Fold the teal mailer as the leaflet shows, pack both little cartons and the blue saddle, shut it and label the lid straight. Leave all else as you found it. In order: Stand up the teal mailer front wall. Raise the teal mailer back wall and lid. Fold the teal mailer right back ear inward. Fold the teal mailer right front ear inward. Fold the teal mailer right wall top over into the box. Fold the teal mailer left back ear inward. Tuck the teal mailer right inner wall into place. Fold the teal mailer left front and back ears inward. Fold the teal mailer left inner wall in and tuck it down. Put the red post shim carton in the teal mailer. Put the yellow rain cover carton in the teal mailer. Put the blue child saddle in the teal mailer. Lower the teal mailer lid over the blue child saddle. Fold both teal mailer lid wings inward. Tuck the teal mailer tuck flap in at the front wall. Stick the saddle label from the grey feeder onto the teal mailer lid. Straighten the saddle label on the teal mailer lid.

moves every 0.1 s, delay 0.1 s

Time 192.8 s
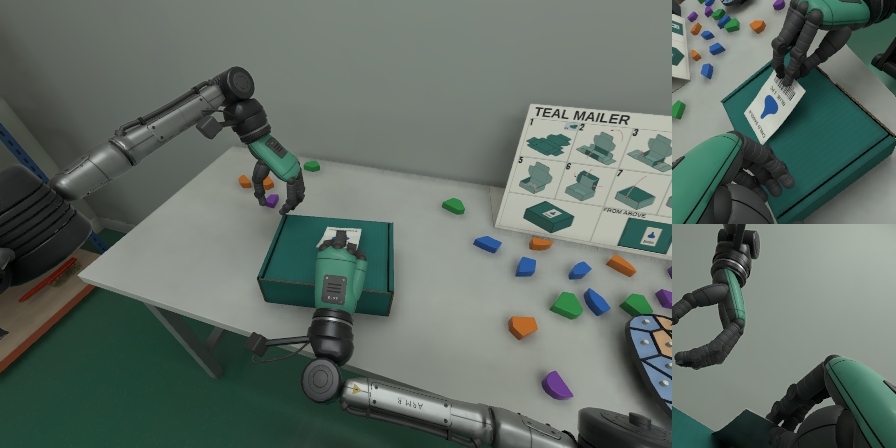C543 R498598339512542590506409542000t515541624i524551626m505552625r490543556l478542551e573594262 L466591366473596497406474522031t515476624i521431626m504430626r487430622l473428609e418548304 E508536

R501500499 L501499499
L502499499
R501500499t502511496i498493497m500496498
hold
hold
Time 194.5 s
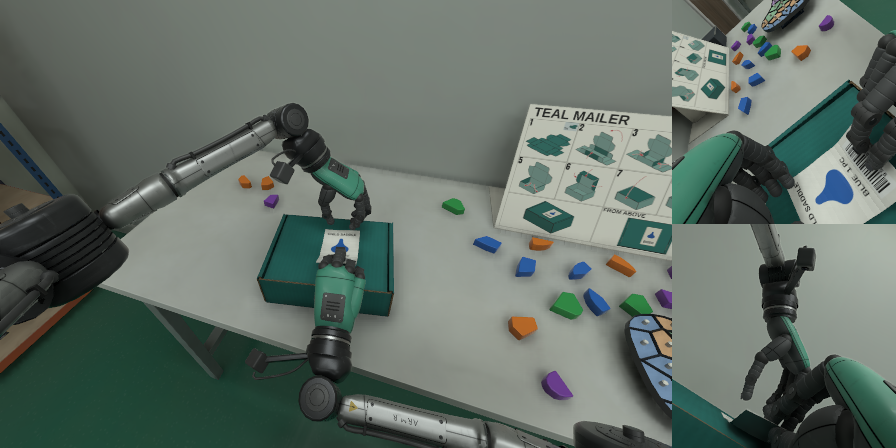C543 R497605336512542590506409542000t515540624i524550625m506552625r490543556l478542551e572596259 L502599361495600506401495514031t515476624i521431626m504430626r487430622l473428609e424557304 E508536

L500514500500500500500
L500508499
hold
hold
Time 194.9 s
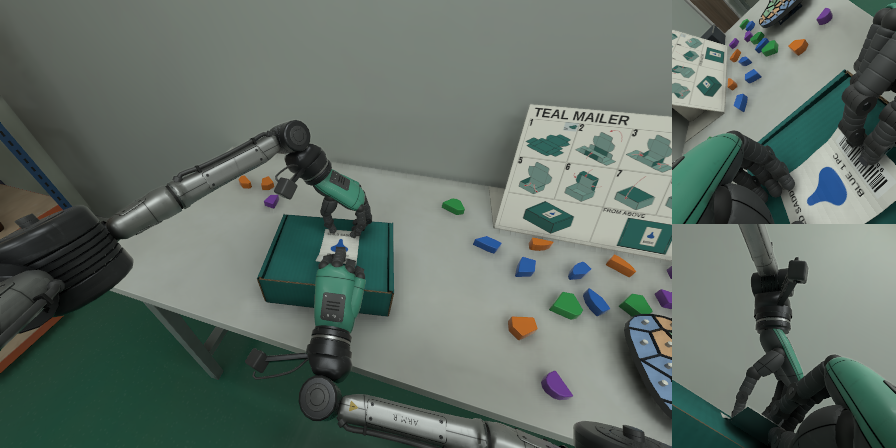C543 R497605336512542590506409542000t515540624i524551626m506552625r490543556l478542551e572596260 L502604361497600506401496513030t515476624i521432625m504430625r487430622l473428609e424560304 E508536

hold
Rt501506498i499496498m500498499 Li500497501
Rt501500500i500499500m500499500 L498505501
Rt500499500i500501500m500501500 Li500496501
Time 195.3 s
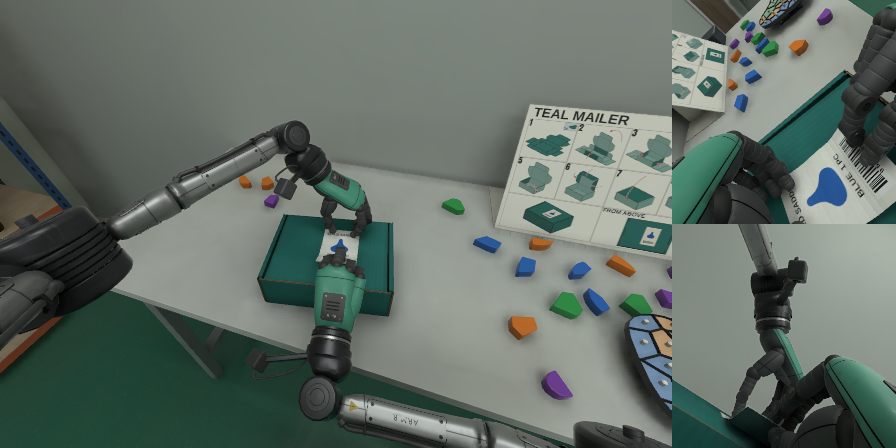C543 R497605336512542590506409542000t515540624i524551625m506552625r490543556l478542551e572596260 L503604361497600506401496513030t515476624i521433625m504431625r487430622l473428609e424560303 E508536

R501499499499498499500t500498500i500502500m500502500
R502496494496488499500t500498500i500503500m500503500 Lm500501500
R503493487492477499500t500498500i500503500m500503500e547483497 Li500496501
R503492480490471499500t500494500i500508500m500506500r500499504l501498502e557474495
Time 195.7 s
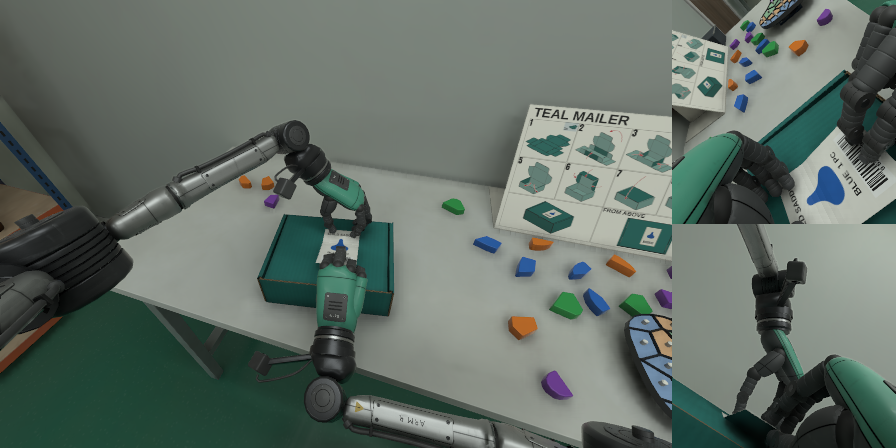C543 R498604335507544589503410544002t515537624i524553626m506554625r490543556l478542551e576595259 L503604361497600506401496514030t515476624i521432625m504431625r487430622l473428609e425560303 E508536

R504493476489470498500t501494500m500506501r500499503l501498503e557468493
R504497472488470496500t501495500r500498506l500498505e555464490 L499505500i500495501m500499500
R506501471487470495500t501496499m501502500r500499504e550461488
R507504472487471494500l500500502e544460487
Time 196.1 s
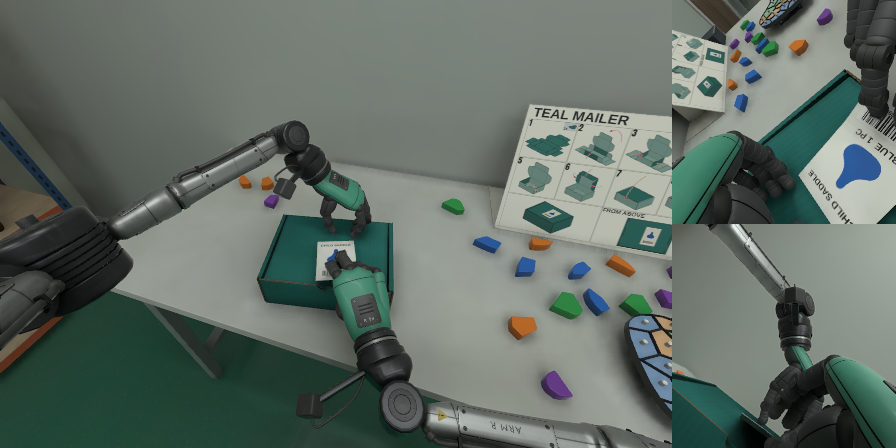C543 R498603326474558577479419554015t515530624i524561626m506561626r490541560l478539555e599583257 L502604361497600506401496513030t515476624i521431625m504431625r487430622l473428609e424560304 E508536

R506509475487472493500r500500502l501500502e534461490
R502523485485479491500t501500500r500500502e517471503
R499535500485487489500r500500502l501500502e501482516
R499530512489494492500t501501501r500500502l500500502e495491518
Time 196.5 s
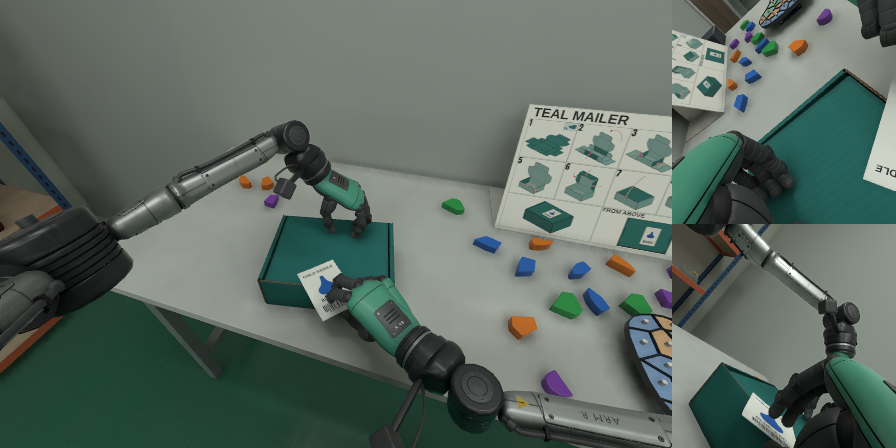C543 R500608315457574551451433556018t515528624i524561626m507561625r490541563l479539558e612569254 L502604361497600506401496514031t515476624i521431625m504430625r487430622l473428609e424560304 E508536

R501515516t500502501e495495513 L498505500
R502505511498499499500t500501500i500499500e498497506 L498505493
Rt500506498i499496499m499497499l500500499 L497505486
Rt500507498r500500497l501500497 L497505482
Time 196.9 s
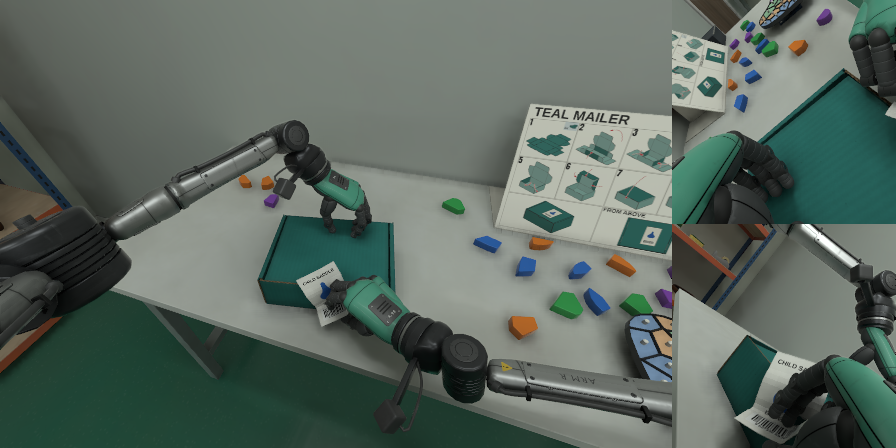C543 R500617318460582541443443559017t516529625i524561626m507561625r490541565l478539560e611566259 L502604360497600506401496513031t515476624i520430625m504430625r487430622l473428609e423560303 E508536

R501500502 L496505481
Ri500498499r500500497l501501497 L496505481
Rt500503499m500499499r500500497 L496505481i501498501
Rt500503499i500498499l500501498 L497505481i502498501
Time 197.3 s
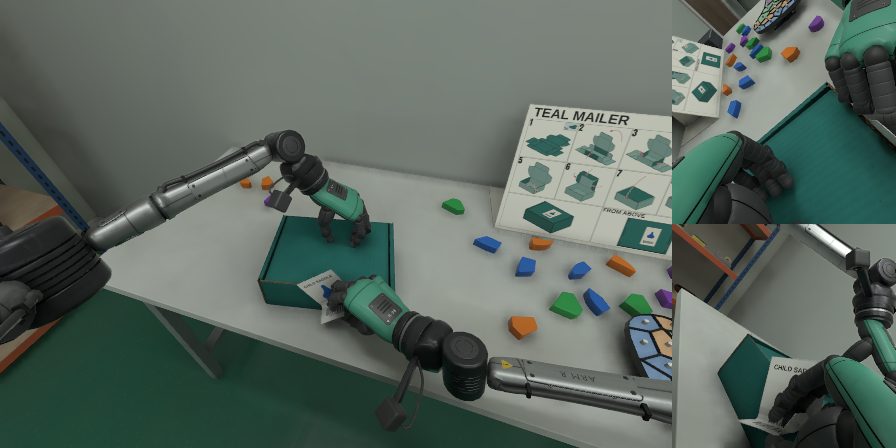C543 R500617318460582541442443559008t516535623i523557624m506558624r490541562l479539556e611566259 L501604353497600506401496513031t515476624i520430625m504430625r487430622l473428609e418561300 E508536

Rt500504499m500499500r500500497l500500498 L496505481
Rt501506499i500497500m500498500l500501498 L496505480i501498500e488499494
R500499502r500501497l500501498 L496505480e488498494
Rt501505499m500496499l500501498 L496504480i501498500
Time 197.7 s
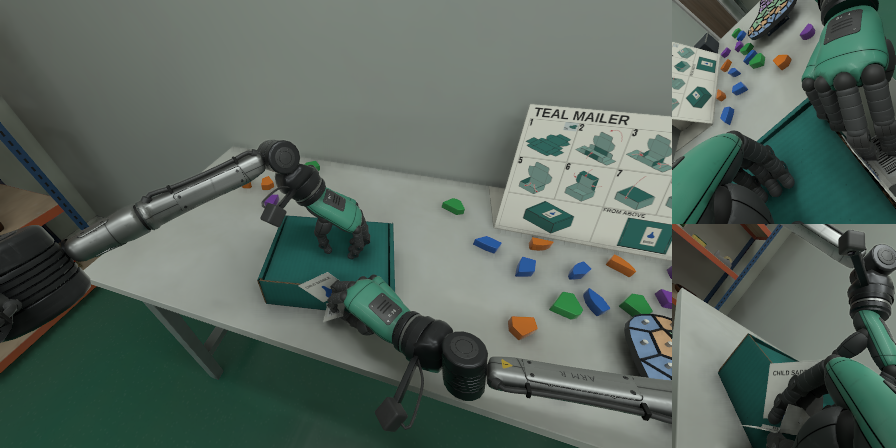C543 R500617318460582540442443559005t515536622i523555624m506558624r490541559l479540554e611566259 L500605345497600507401496513031t515476624i521430626m504430625r487430622l473428609e413562298 E508536

Rt500502499 L497504482i501499501
Rt499500501i500501501m499498500r500501499 L498504488
Rt500498501i500502501m499498500r500501500l500500501
Rt500497501r500500502l501500502
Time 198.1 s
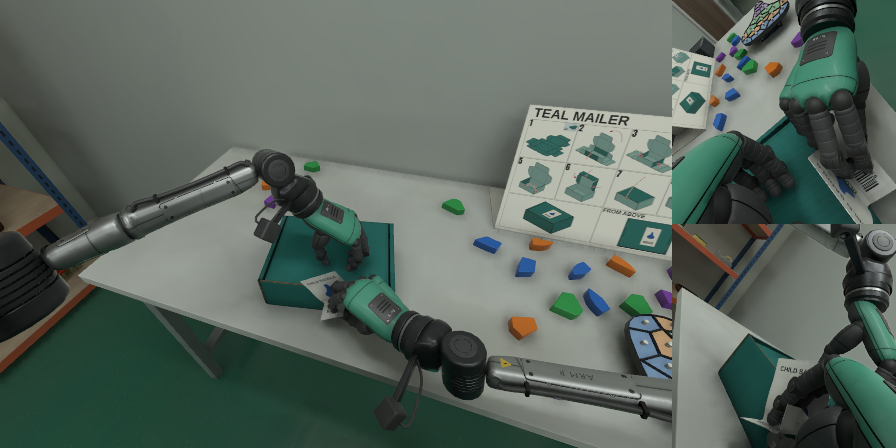C543 R500617319460582540442443559005t515537623i523554624m507559625r490542557l478541552e611566260 L499605339497600506401496513031t515476624i521431625m504430625r487430622l473428609e409562295 E508536

Rt501497501m500498499r500499503l501499503
Rt501496501i500501500m500499499r500499503
Rr500499503l500499503
R502500501501502500500m499499500r500500503 Li500497500
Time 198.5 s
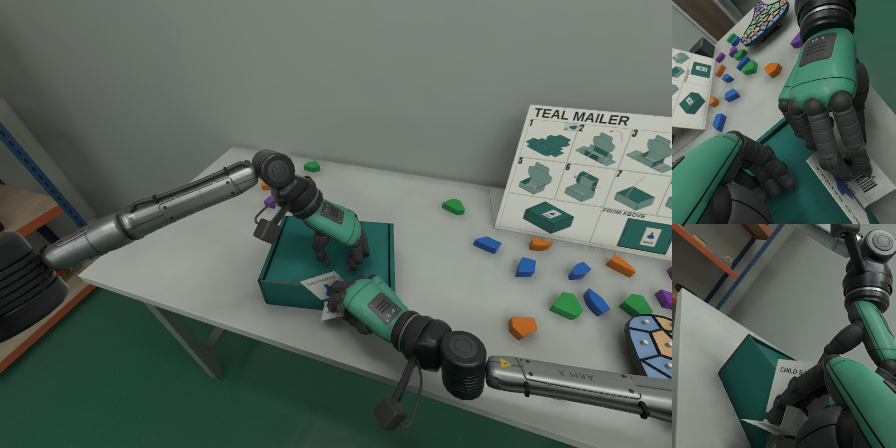C543 R500617319460582540442443559008t515535624i523556625m507559625r490541559l479540554e611566260 L499605339497600506401496513031t515476624i521431626m504430625r487430622l473428609e409562295 E508536

R502499500500510500500i500505500m499502500r500500507l500499504
R502499499500518501500
R501499498500522501500r499500504
R502499499500523500500l500500501e483521504 Li501500501
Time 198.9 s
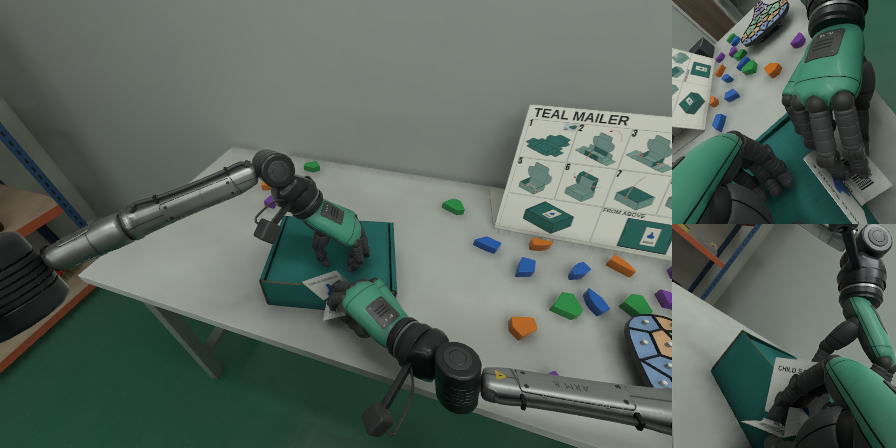C543 R500617318465582545450443565013t515532624i523560625m507561625r491540566l479539559e609569259 L500605339497600506401496513032t515476624i521429625m504430625r487430622l473428609e409562295 E508536

R502499498500523500500
R501500499500523500500r500500499 Li501502500
R500500499500523500500 L498504499
R500500499500522500500e470523505 Li501502500
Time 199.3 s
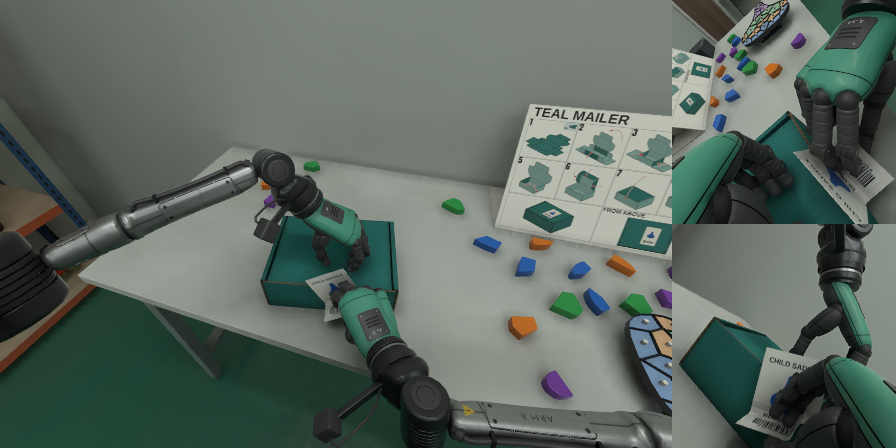C543 R501617318481582554474443578014t515532624i523561625m506561625r490540567l478539559e601578260 L500605339497600506401496513032t515476624i521429626m504430625r487430622l473428609e409562295 E508536

R501500500500522500500
R502500500500522500500m499500500 Li501503500
R502500500500514500500t501501500 Li500503500
R501500500t501502500 Li500503500
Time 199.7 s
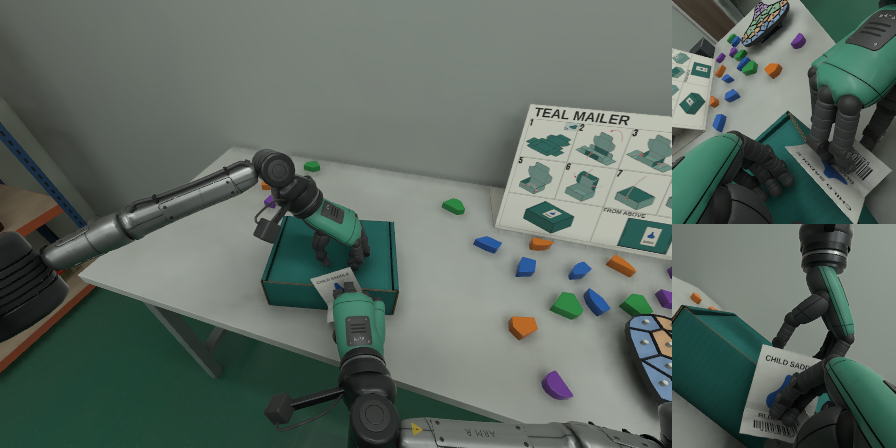C543 R501616318497582557495443582016t515531624i523561625m507562625r490540566l478539559e588588262 L500605339497600506401496513032t515476624i521429626m504430625r487430622l473428609e409562295 E508536

R500499500500501500500t500501500 Li500503500
hold
Li500503499
Rm501499500
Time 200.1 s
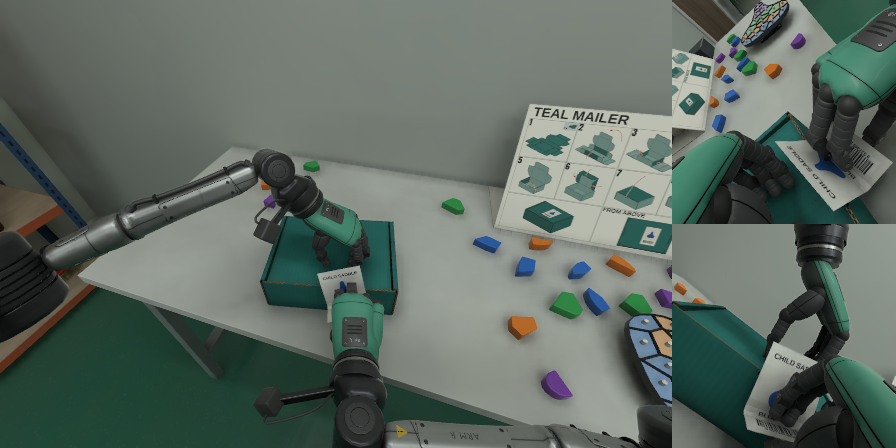C543 R502616318502582557503443582014t515532624i523561625m506562625r490540566l478539559e586589262 L500605339497600506401496513031t515476624i521430626m504430625r487430622l473428609e409562295 E508536

hold
R500500501
R499500502
hold
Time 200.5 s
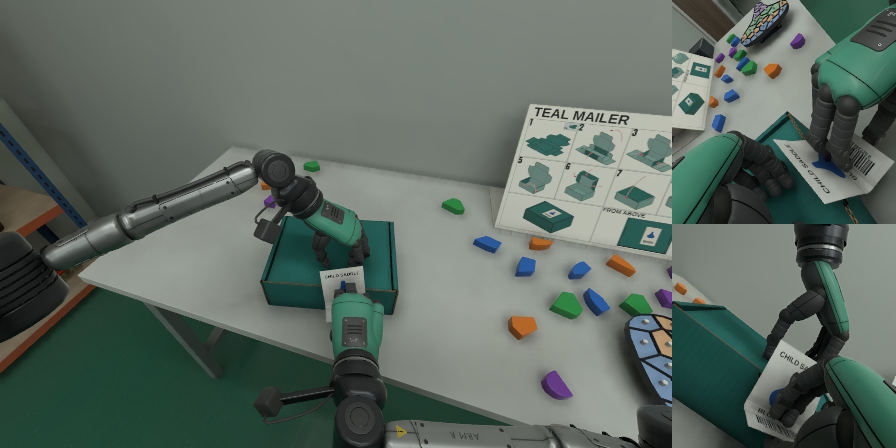C543 R502616318502582557503443582014t515532624i523561625m507561625r490540566l478539559e586589262 L500605338497600506401496513031t515476624i521431625m504430625r487430622l473428609e409562295 E508536

hold
R500500500
hold
Rt500504500i500496500m500495500
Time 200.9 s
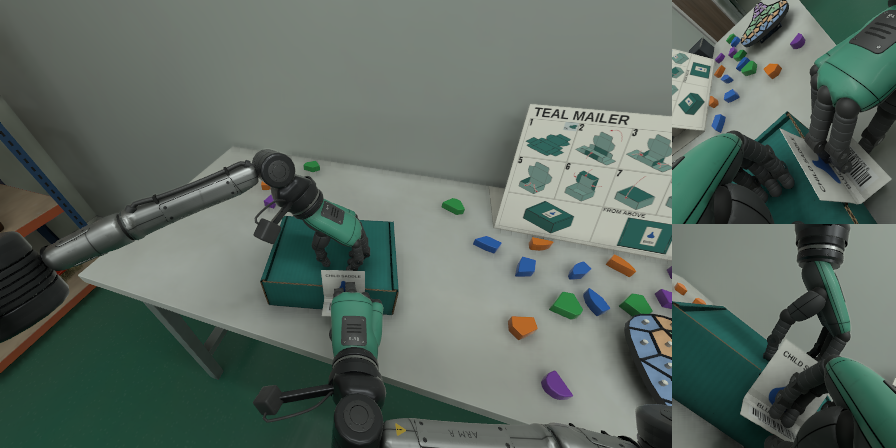C543 R502616318502582557503443582014t515532624i523561625m507561625r490540566l478539559e586589262 L500605338497600506401496513031t515476624i521431625m504430625r487430622l473428609e409562295 E508536

Li500502500
Rt500504500i500496500m500495500
Rt500504500i500496500m500495500
Rt500504500i500496500m500495500
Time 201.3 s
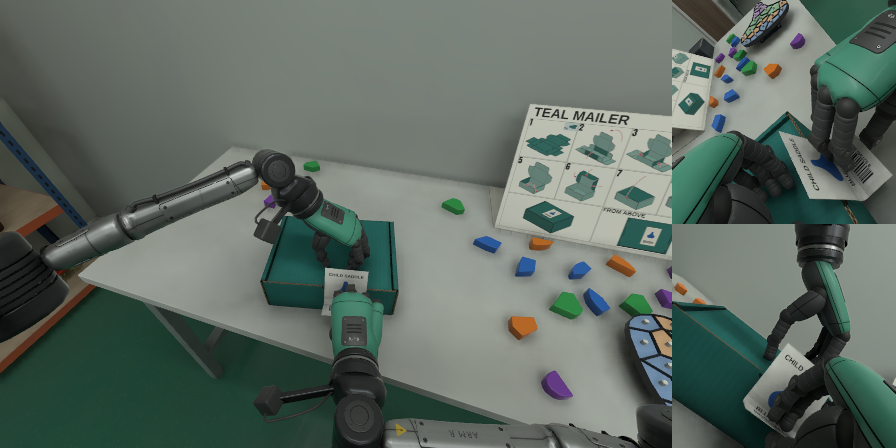C543 R502616318502582557502443582006t515536624i523557625m507556625r490540566l478539559e586589262 L500605338497600506401496513031t515476624i521431625m504430625r487430622l473428609e409562295 E508536

Rt500504500i500495500m500496500
Rt500505500i500495500
Rt500503499i500499499m499498499
Rt500508497i499498498m499495497r500500498l501500499
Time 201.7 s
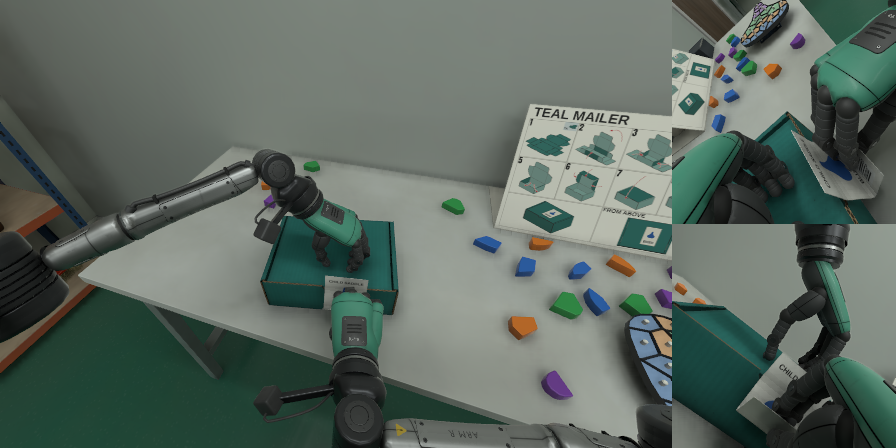C543 R502616318502582557502443582000t515539625i524553626m507552626r490540566l478539559e586589262 L500605338497600506401496513031t515476624i521431625m504430625r487430622l473428609e409562295 E508536

Rt501513494i498496497m499493495r500500497l501500497
Rt501514495i498494498m499493496r500500497
Rr500500497l501500497
Rr500500497 Li499502500
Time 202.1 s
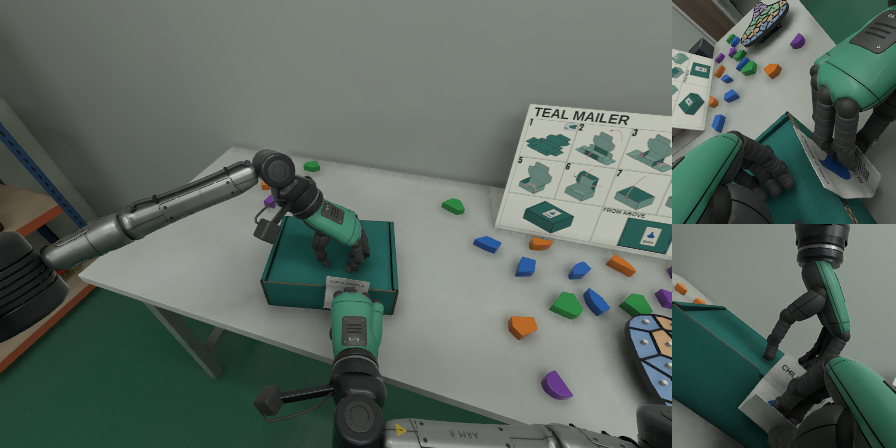C543 R502616318502582557502443582000t515541624i523553625m506551625r490540563l479539557e586589262 L500605338497600506401496513031t515476624i521431625m504430625r487430622l473428609e409562295 E508536

Rr500500497l501501498
Rt502512495r500500497l500500498
Rl500500498
Ri499493497r500501497l500500498 Li500502500
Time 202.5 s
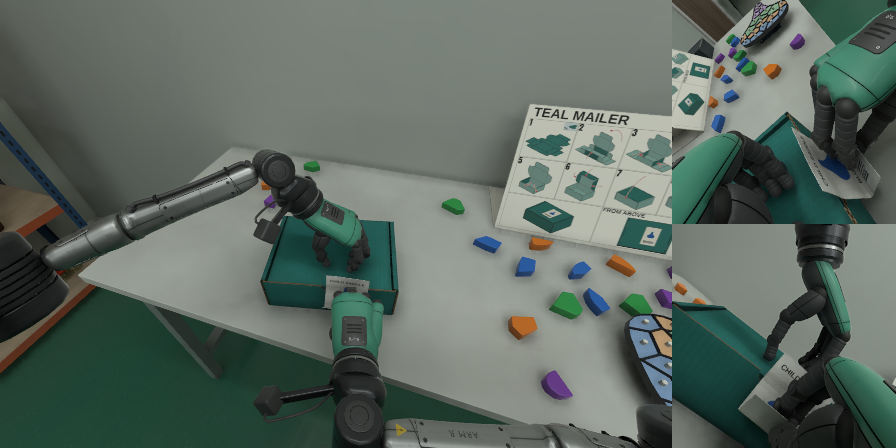C543 R502616318502582557502443582000t515541624i523553625m505551625r490540560l479540554e586589262 L500605338497600506401496513031t515476624i520431625m504430625r487430622l473428609e409562295 E508536

L493495506500500502500
L484479516499500504500i501502500
R500495498502500500500i499495498r500501499l500501499 L475471526498501505500i501500500
R500485492507500500500 L467477532497501507500i500498500
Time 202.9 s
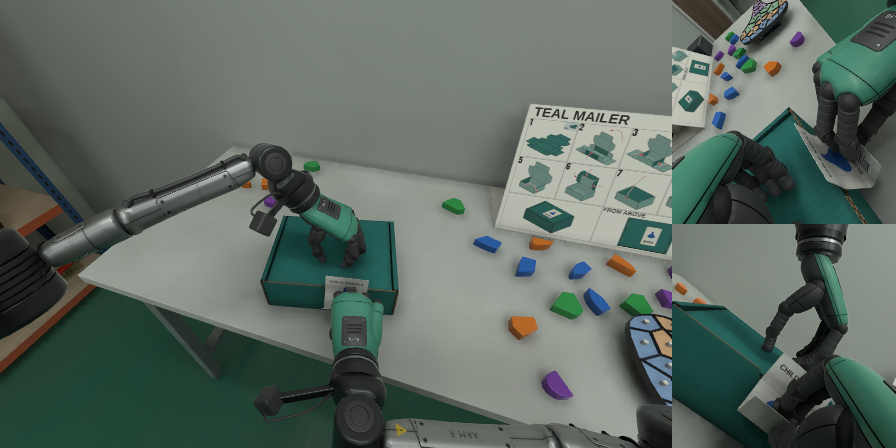C543 R502616318502582557502443582000t515541624i523552625m505551625r490541557l479540552e586589262 L496601341494600505401494514030t515476624i521433625m504430625r487430622l473428609e409560296 E508536

R500478489511500499500e501498502 L461486534496501509500i500498500
R499474490513500499500t501513496r499501499l500501499e499497504 L459489535496501510500
R498471494514502499500e495498506 L459489535496502510500
R497468499515503499500e490500508 L459490535496501510500
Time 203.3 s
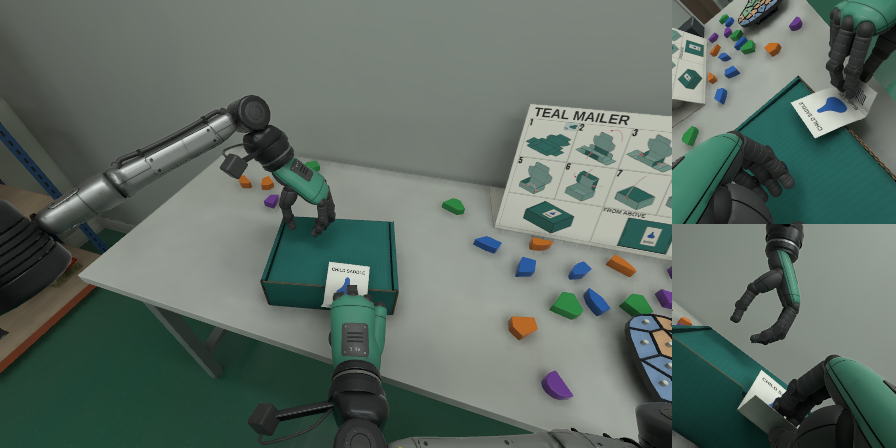C543 R502608315502573568502432573000t515541624i523552625m505551625r490542556l478541551e586589262 L481594355483599500403483516031t515476624i521431625m504430625r487430622l473428609e412554300 E508536

R495467508516504499500e488498512 L468492527497501508500
R495469517516504499500e487495514 L484496513
R496475529514503499500e490492515
R498484539511502499500e494490514 L500500500
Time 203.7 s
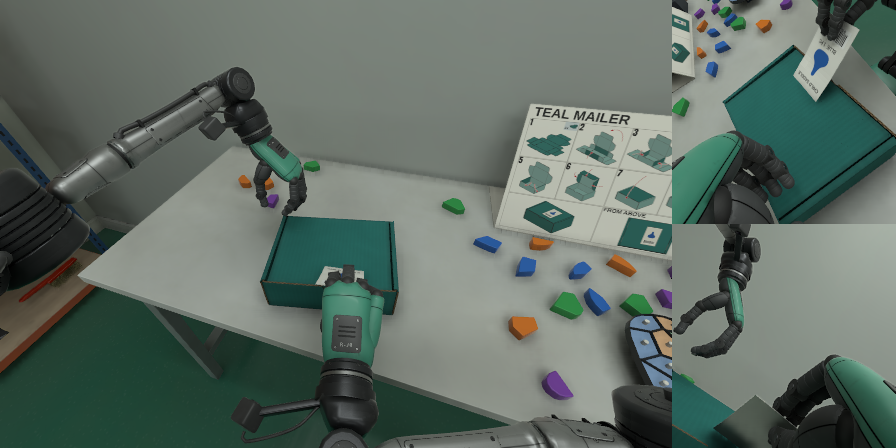C543 R500594318507556582504417556000t515541624i523553625m505551625r490542556l478541551e582588266 L468591365474596496405475518031t515476624i521431625m504430625r487430622l473428609e417548304 E508536

R500491546508501499500e496490514
R501494549507500500500e496489513 L501500500500500500500
R501496538505500500500
R500497519503499500500 L500499500
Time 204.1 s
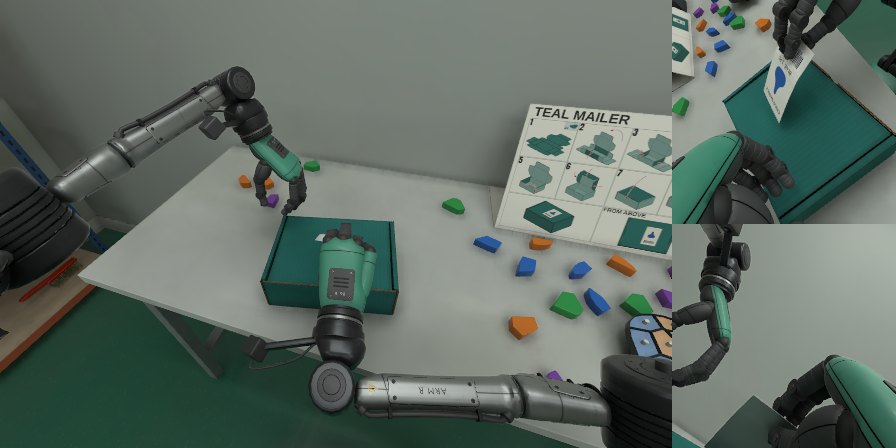C543 R500589337509545589504411544000t515541624i523553625m505551625r490542556l478541551e579583272 L468591365473596496405474518031t515476624i521431625m504430625r487430622l473428609e417548304 E508536

hold
hold
hold
hold
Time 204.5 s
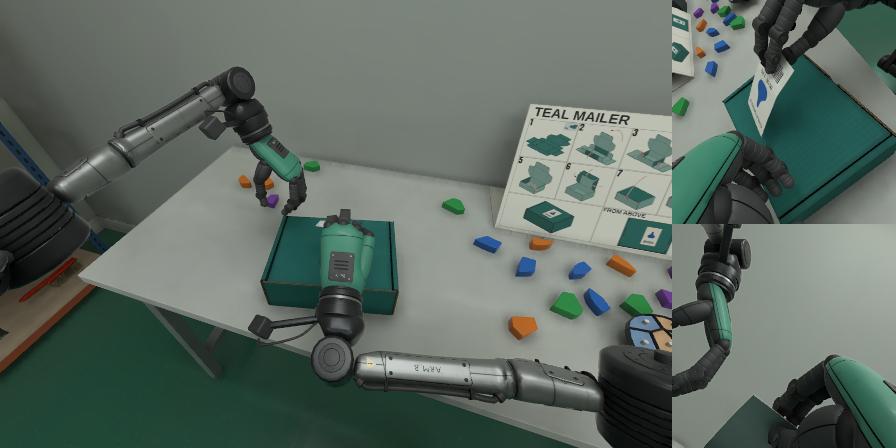C543 R500588342509542590504409542000t515541624i523553625m505551625r490542556l478541551e579582274 L468591365473596496405474518031t515476624i521431625m504430625r487430622l473428609e417548304 E508536

hold
R500501499t500512495i499493497m500494497r500501500 L500501501
hold
hold
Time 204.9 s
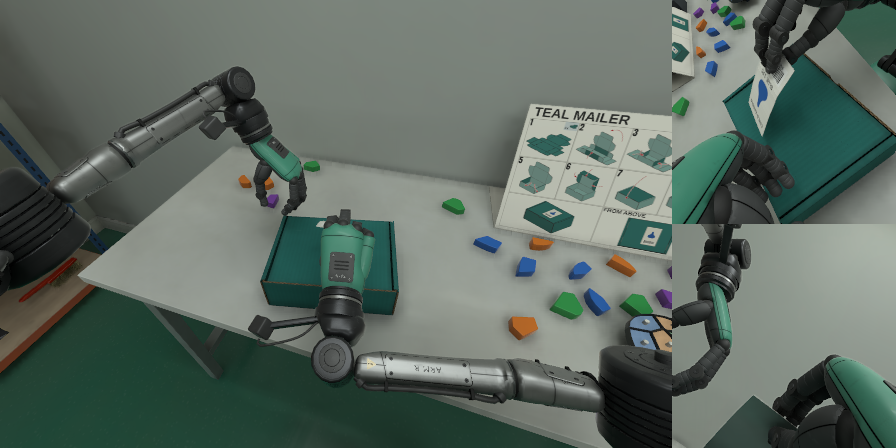C543 R500588342509542590504409542000t515541624i523553625m505551625r490542556l478541551e579582273 L468591366473596496405474518031t515476624i521431625m504430625r487430622l473428609e418548304 E508536

hold
R502509504498499500500
R504518507497498500500
R504521504498498500500
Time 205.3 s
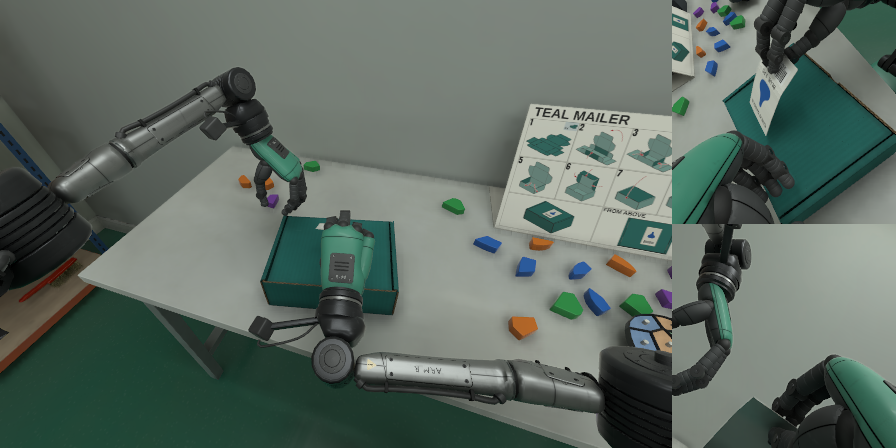C543 R500590342508543590504410543000t515541624i524552625m506551625r490543556l478541551e579583273 L468591366473596496405474518031t515476624i521431625m504430625r487430622l473428609e418548304 E508536

R502518498499498500500
R500516494e501502497
R499513492
R499508494
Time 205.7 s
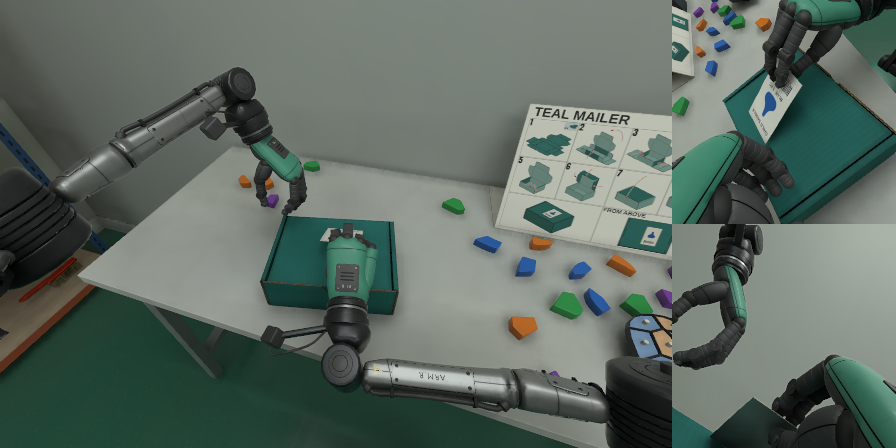C543 R501598342506545589503411545000t515541624i524552625m506551625r490543556l478541551e580584271 L468591366473596496405474518031t515476624i521431625m504430625r487430622l473428609e418548304 E508536

hold
hold
hold
hold
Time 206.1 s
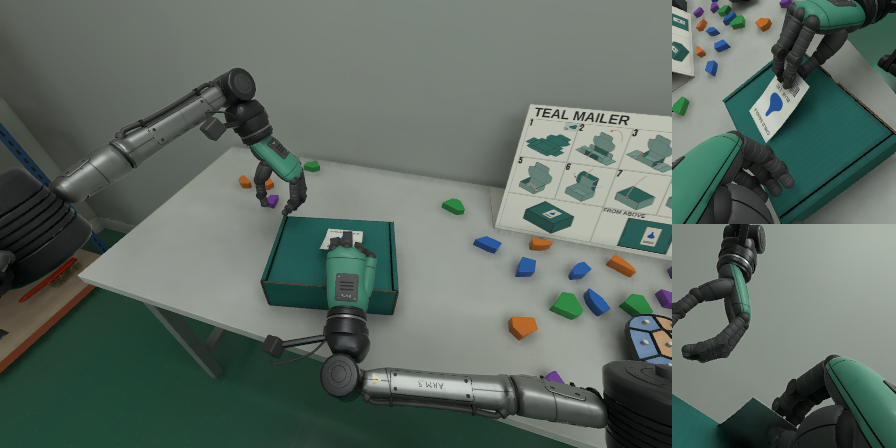C543 R501600341506545589503411545000t515541624i524552625m506551625r490543556l478541551e580585271 L468591366473596496405474518031t515476624i521431625m504430625r487430622l473428609e418548304 E508536

hold
R500499500 L500499499
hold
R500499500 L500499499
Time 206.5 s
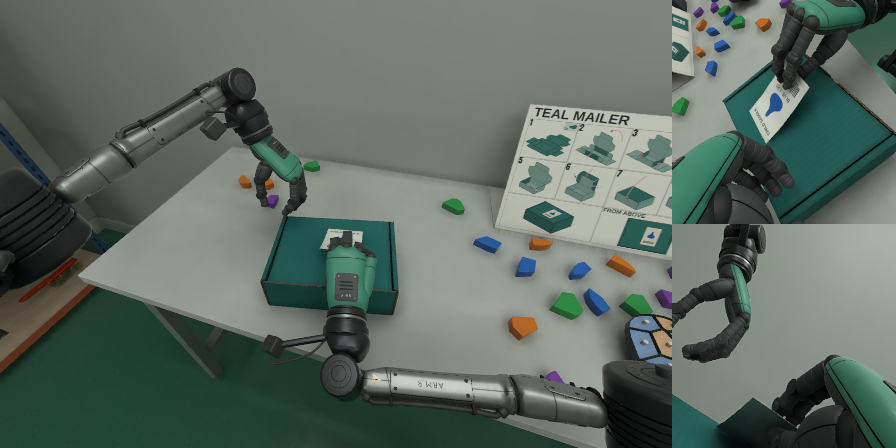C543 R501600341506545589503411545000t515541624i524552625m506551625r490543556l478541551e580585271 L468591366473596496405474518031t515476624i521431625m504430625r487430622l473428609e418548304 E508536

hold
hold
R501502500500499500500 L518502497501499496500
R501504500500498500500 L535504494503498491500
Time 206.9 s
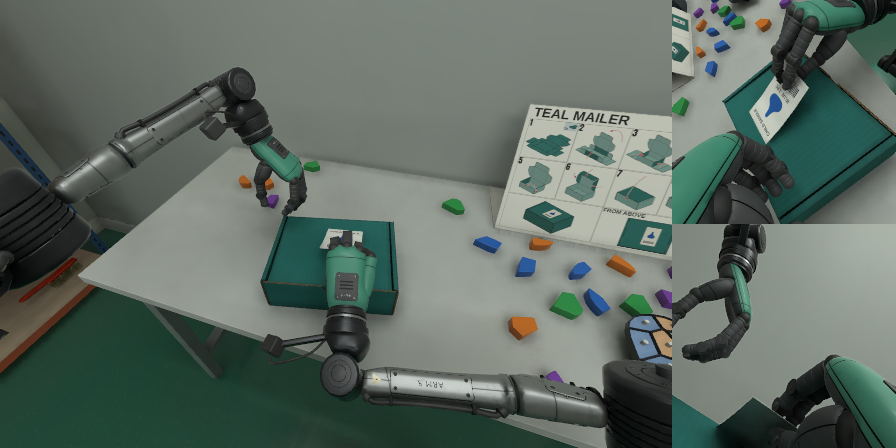C543 R501600341506545589503411545000t515541624i524552625m506551625r490543556l478541551e580585271 L468591365474596496405475518031t515476624i521431625m504430625r487430622l473428609e418548304 E508536

R501507499 L544505492504497489500
R501509497 L544506492504497489500e502510498
R500510496 L544506492504497488500e504510500
R499508497 L543506492504498488500
